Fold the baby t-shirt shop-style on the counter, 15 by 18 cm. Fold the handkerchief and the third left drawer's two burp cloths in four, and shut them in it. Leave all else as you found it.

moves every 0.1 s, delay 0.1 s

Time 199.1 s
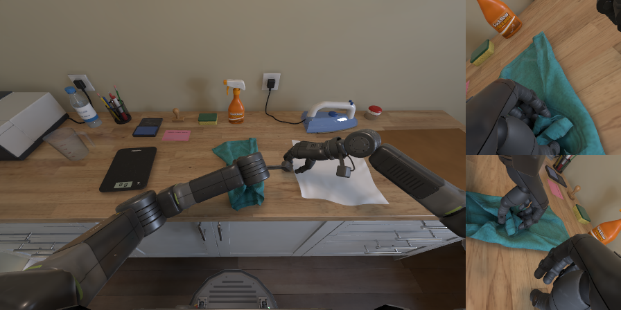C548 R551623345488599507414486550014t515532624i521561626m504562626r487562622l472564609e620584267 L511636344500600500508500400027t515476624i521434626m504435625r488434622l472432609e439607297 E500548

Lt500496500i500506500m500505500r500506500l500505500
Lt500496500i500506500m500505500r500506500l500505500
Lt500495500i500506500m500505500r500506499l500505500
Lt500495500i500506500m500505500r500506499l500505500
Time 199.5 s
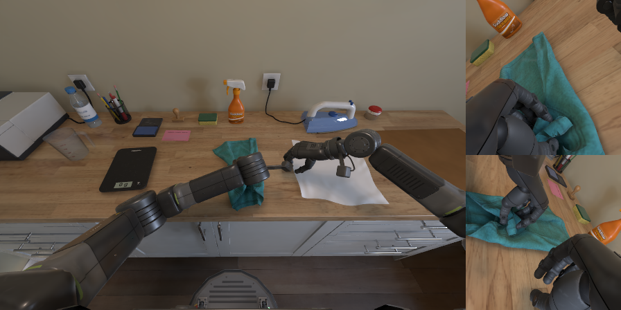C548 R551623345488599507414486550014t515532624i521561626m504562626r487562622l472564609e620584267 L511636344500600500508500400016t515472624i521441626m504441625r488441622l472438609e439607297 E500548

Lt500495500i500506500m500505500r500506500l500505500
Lt500495500i500506500m500505500l501505500
Lt500495500i500507499m500506500r500505500l501505500
Lt500494500i500507499m500506500r500506500l500505500
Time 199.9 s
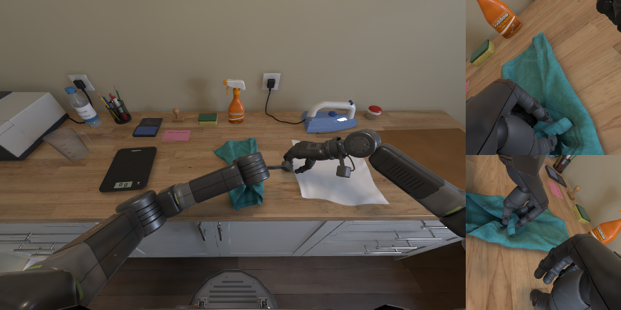C548 R551623345488599507414486550014t515532624i521561626m504562626r487562622l472564609e620584267 L511636344500600500508500400005t515467625i521447626m504447626r488447622l473444609e439607297 E500548

Lt500493499i500506498m500506499r500506500l500505500
Lt500495499i500503499m500502499l500505500
Lt501486496i499507498m500504498
Lt502477493i499511496m500506497
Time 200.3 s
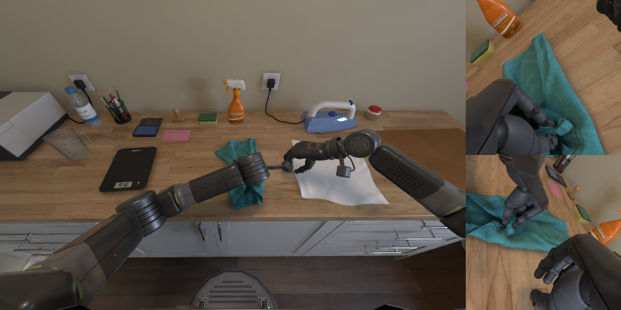C548 R551623345488599507414486550014t515532624i521561626m504562626r487562622l472564609e620584267 L511636344500600500508500400004t515468626i521450625m504449626r488452622l472450609e439607297 E500548

Lt502473490i498514494m501508496
hold
hold
hold
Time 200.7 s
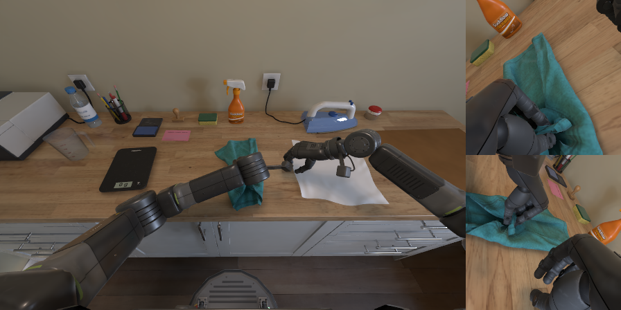C548 R551623345488599507414486550014t515532624i521561626m504562626r487562622l472564609e620584267 L511636344500600500508500400001t514465625i517449626m505450626r488452622l472451609e439607297 E500548

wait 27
L498497499
L497494499
L495491499
L494489499e495495504
L494489499
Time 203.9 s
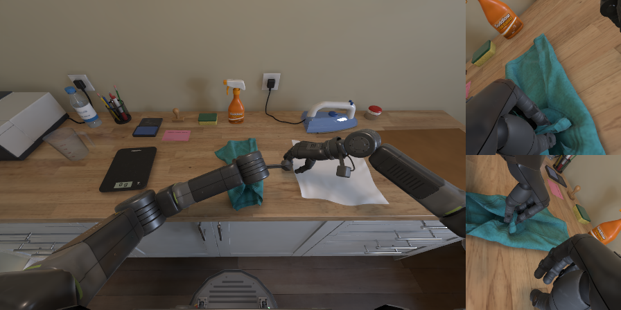C548 R551623345488599507414486550014t515532624i521561626m504562626r487562622l472564609e620584267 L510634344500600500508500400001t514465625i517449626m505450626r488453622l472451609e438606298 E500548

L495489498
L496490499
L496491499
hold
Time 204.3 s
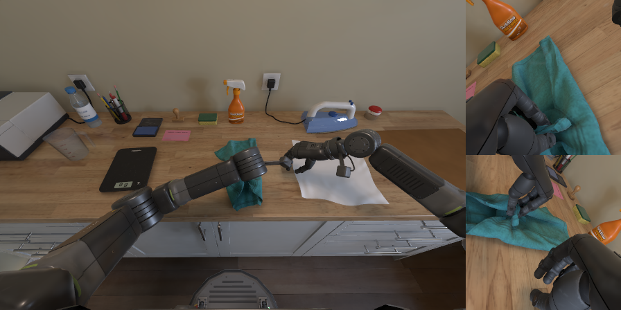C548 R551623345488599507414486550014t515532624i521561626m504562626r487562622l472564609e620584267 L508630344500600500508500400001t514465625i517449626m505450626r488453622l472451609e437604299 E500548

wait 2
L499499499
L499498499500500499500
L496496499
L492493499500501498500
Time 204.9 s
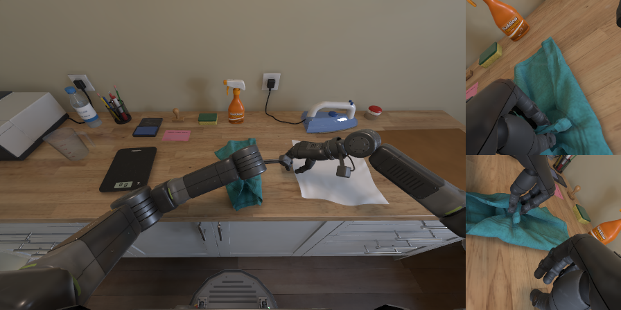C548 R551623345488599507414486550014t515532624i521561626m504562626r487562622l472564609e620584267 L508629344501600500508500400001t514465625i517449626m505450626r488453622l472451609e436604299 E500548

L488490499501501496500
L484487499501502495500
L480488499500502494500
L477489499500502492500
